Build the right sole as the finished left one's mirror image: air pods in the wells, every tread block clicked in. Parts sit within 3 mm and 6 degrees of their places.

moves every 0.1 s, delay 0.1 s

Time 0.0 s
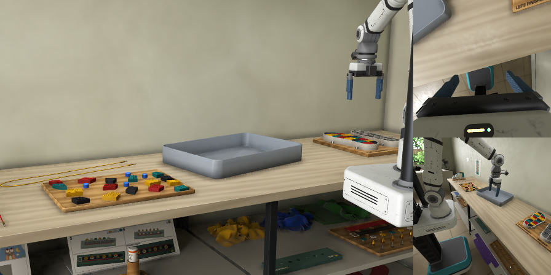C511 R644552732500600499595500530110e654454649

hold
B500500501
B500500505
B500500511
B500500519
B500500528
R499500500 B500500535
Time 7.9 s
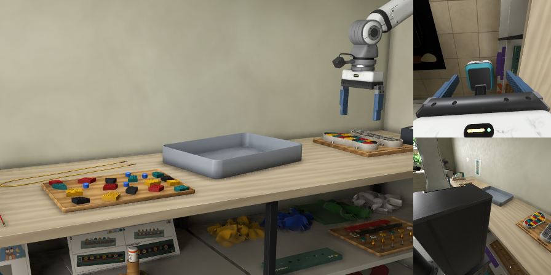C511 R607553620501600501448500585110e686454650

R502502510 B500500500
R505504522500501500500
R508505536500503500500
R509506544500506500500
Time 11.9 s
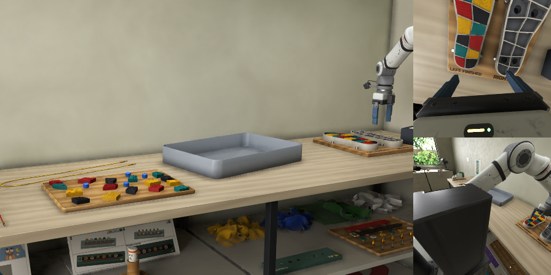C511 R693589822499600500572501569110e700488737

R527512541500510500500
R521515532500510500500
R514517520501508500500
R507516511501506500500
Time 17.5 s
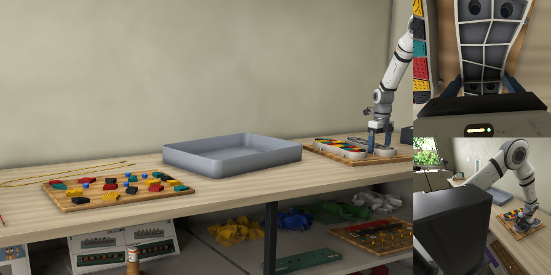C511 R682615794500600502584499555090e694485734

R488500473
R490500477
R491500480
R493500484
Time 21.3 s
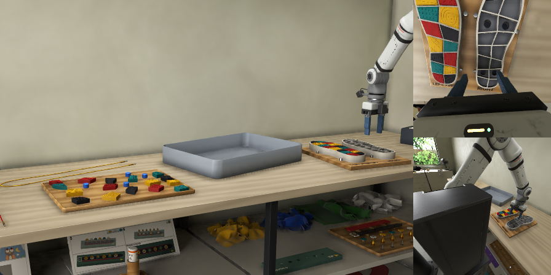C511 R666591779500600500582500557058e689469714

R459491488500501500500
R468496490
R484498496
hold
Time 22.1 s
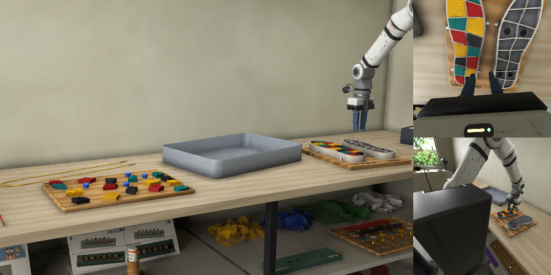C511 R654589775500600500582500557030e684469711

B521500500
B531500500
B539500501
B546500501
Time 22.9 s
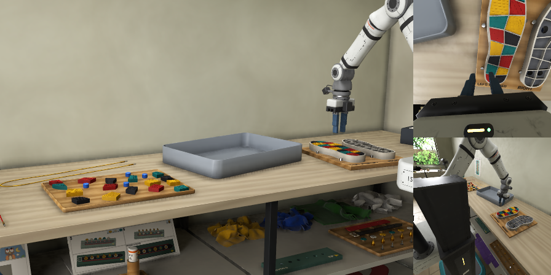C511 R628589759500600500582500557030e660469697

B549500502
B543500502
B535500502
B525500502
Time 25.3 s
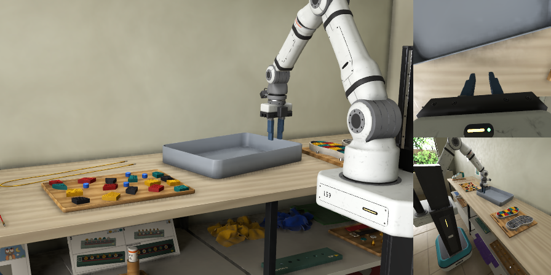C511 R563589720500600500586500552030e589469654

hold
R490500497 B500500500
R479500495
R465500491
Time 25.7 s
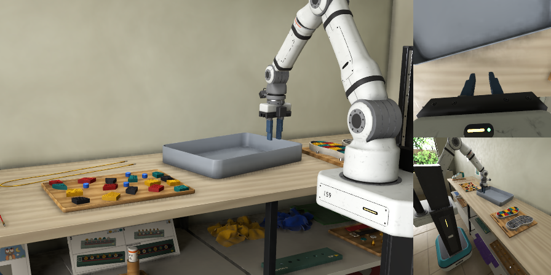C511 R560589719500600500586500552030e589469654

R457499489
R450499487500501500500
R445499486
R444500486
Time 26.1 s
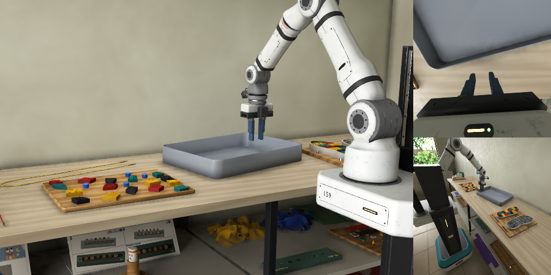C511 R542589715501600500586499551030e581471653

R444500486500501501500
R444500486
R444500485
R444500485499501501500
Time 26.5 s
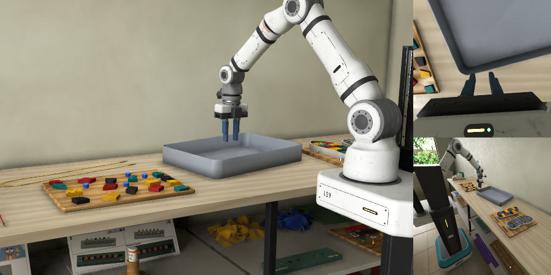C511 R519589709500600501587499550030e570475651

R444500486
R444500486
R444500486500501500500
R444500486
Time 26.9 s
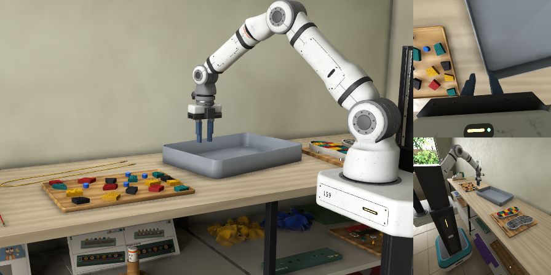C511 R495589704500600500587500549030e558482650

R445500486
R445500486
R445501485500501501500
R444504485
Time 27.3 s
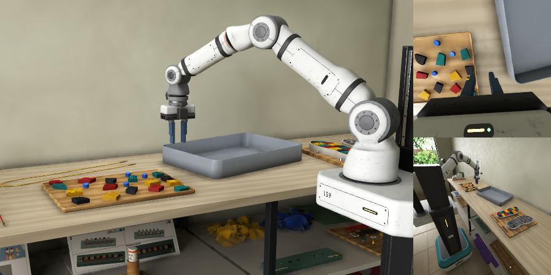C511 R470589697500600500588500548030e542497648

R446508486
R454512489500501500500
R465515492
R477516495
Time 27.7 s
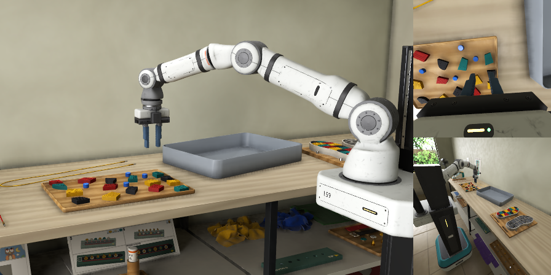C511 R451593693501600500588499547030e530517647

R487516497500500501500
R494512498
R498507499
R500503500
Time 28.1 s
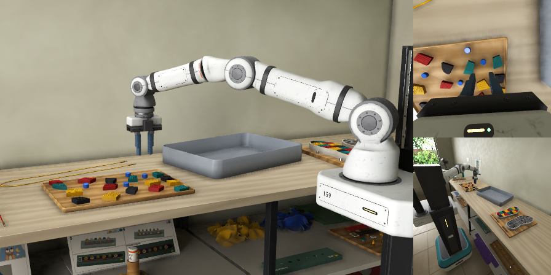C511 R447598692500600500588500547030e527524647

hold
R500500501
hold
hold
hold
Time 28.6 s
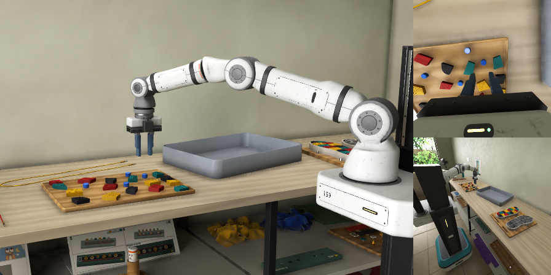C511 R447599692500600500588500547030e527524647

R500510504
R500521508
R500530509
R499530507
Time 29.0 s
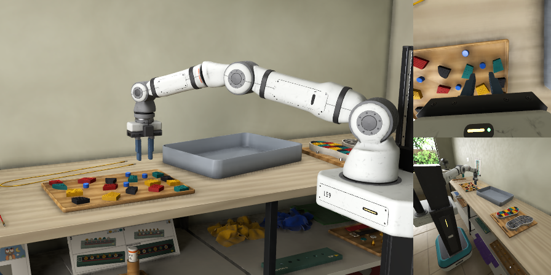C511 R447604694500600500589500546030e527527648

R500528503
R500524502
R500517500
R500510500
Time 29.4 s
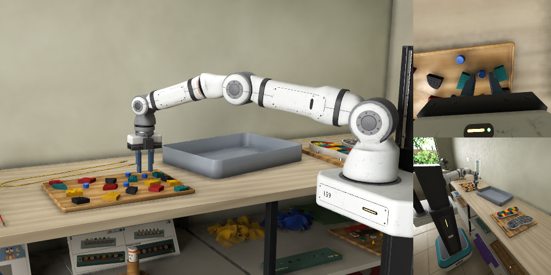C511 R447616695500600500588500547030e525536650

R500504500
hold
R500500500
hold
R500500500500501500484
hold
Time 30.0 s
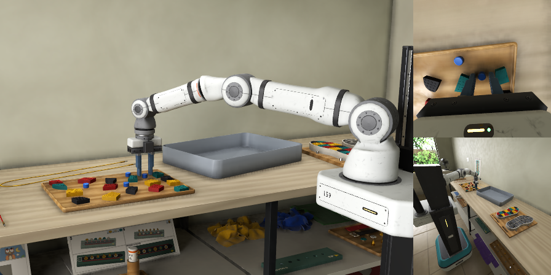C511 R447617695500600500588500547030e525537650

hold
hold
hold
hold
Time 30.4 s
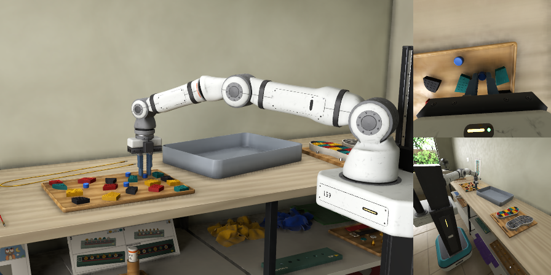C511 R447617695500600500589500546018e525537650

hold
R500500500500500500496
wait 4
R501488500
R502475501
R507461503
R515456505
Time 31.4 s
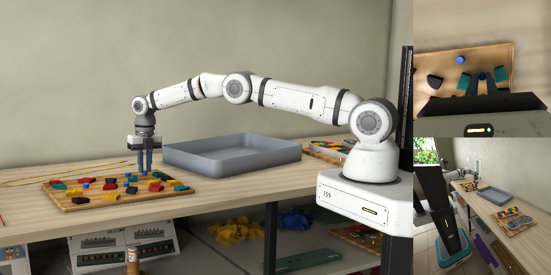C511 R447611696500600500589500546018e527530650

R525456508
R534463511
R542476514
R543486515
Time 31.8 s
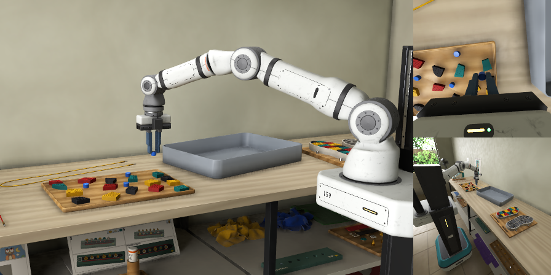C511 R456596699500600500589500546018e533514650

R529494510
R512497504
hold
hold
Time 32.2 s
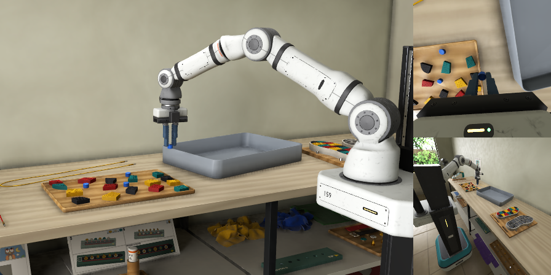C511 R468592702500600500589500546018e540502652

R500500500 B499500500
B492500500
B480500500
B468500500
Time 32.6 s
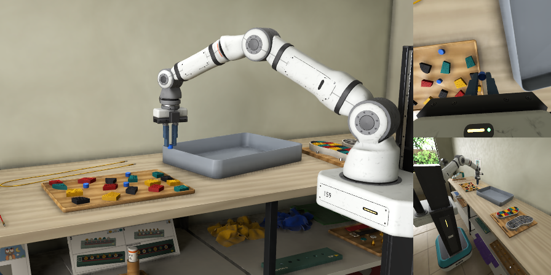C511 R470592703501600500589499546018e543502653

B461500500
B462500500
B469500499
B481500499
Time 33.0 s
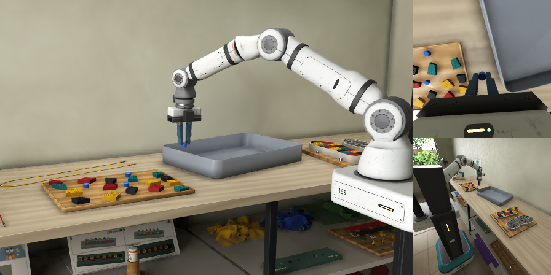C511 R482592710500600500589500546018e553502659

hold
hold
hold
hold
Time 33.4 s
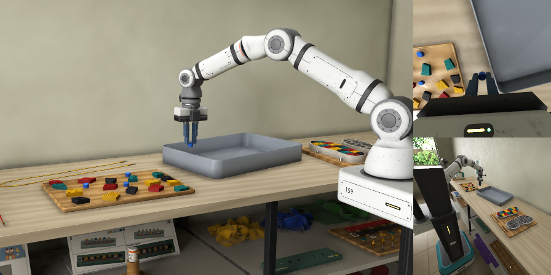C511 R486592712500600500589500546018e558502661

hold
hold
hold
R502500501 B500500500
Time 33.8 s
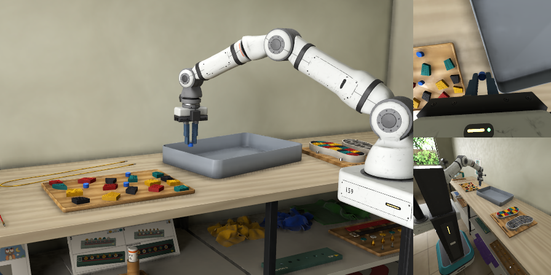C511 R486592712500600500589500546018e558502661

R510500503
R520500507
R532499512
R542499515
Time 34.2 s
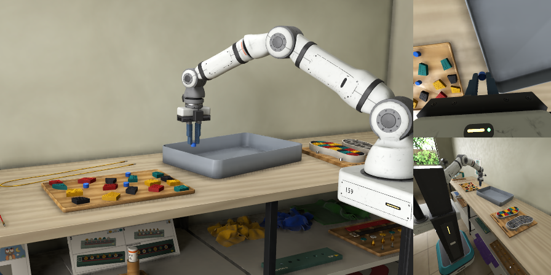C511 R490592713500600500589500546018e560500662

R549499517
R553500518
R554500519
R554500519
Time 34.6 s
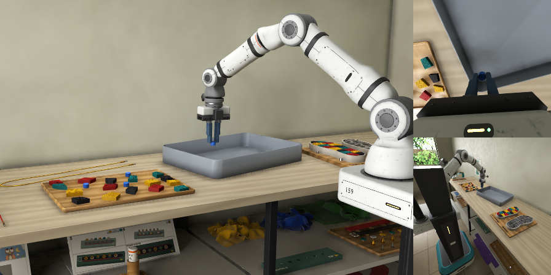C511 R512592721500600500589500546018e573488665

R554499519
R554500519
R554500519
R554500519
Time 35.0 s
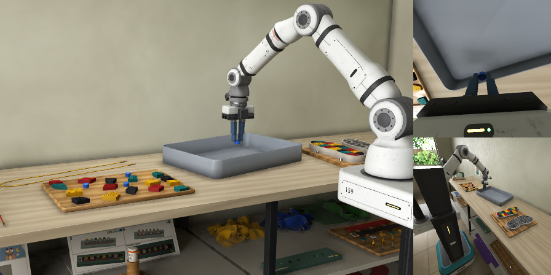C511 R534592728500600500589500546018e585482668

R554499519
R554500519500501499500
R554500519
R554500519
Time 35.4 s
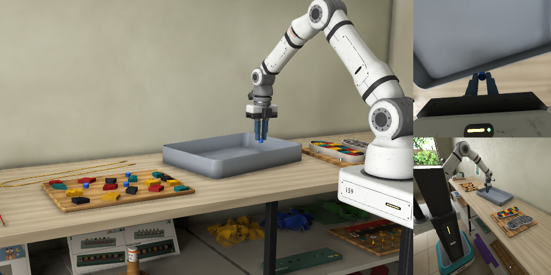C511 R556592736500600500589500545018e596478671

R554499519
R554499519
R554500519
R554501519
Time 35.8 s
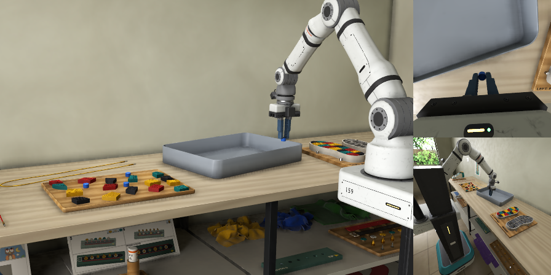C511 R579592743500600499589500545018e607477675

R554500519
R554500519
R554500519
R554500519
